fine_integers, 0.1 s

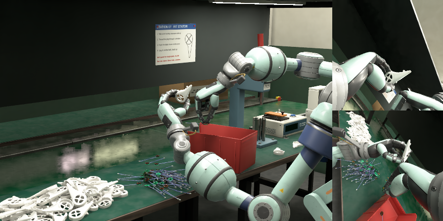R 544 211 186, 8 -4 -100, 72 69 3, 0, tips 15 40 124, 17 53 124, 7 45 63, -10 43 56. L 597 283 265, 32 -87 38, -75 -48 -46, 33, tips 15 -19 124, 24 -68 126, 6 -67 126, -10 -43 56. Camera -509 1371 539, 72 -67 -20, -68 -73 0
54385,21115,18595,11999,28051,-116,0,1505,3972,12374,1688,5331,12428,674,4490,6319,-1020,4339,5592,59728,28272,26473,9561,-11368,20888,3331,1493,-1913,12432,2362,-6771,12557,552,-6718,12565,-1002,-4300,5576

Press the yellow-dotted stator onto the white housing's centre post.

55152,20342,20499,13751,28706,771,0,1532,4493,12211,1751,4929,12351,669,4487,6302,-1020,4239,5692,59725,28266,26488,9563,-11376,20886,1860,1621,-3624,12126,2240,-5917,12346,626,-5931,12302,-1001,-4308,5578
